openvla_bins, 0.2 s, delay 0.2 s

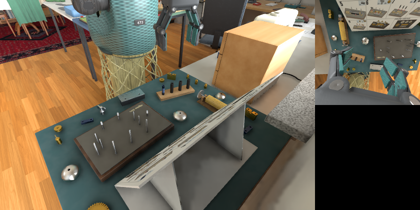R 56 -181 477, 1 75 66, -93 24 -26, 84. Base. Camera 470, -1 -76 -65

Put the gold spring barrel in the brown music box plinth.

108 157 114 128 138 138 191 128 128 128
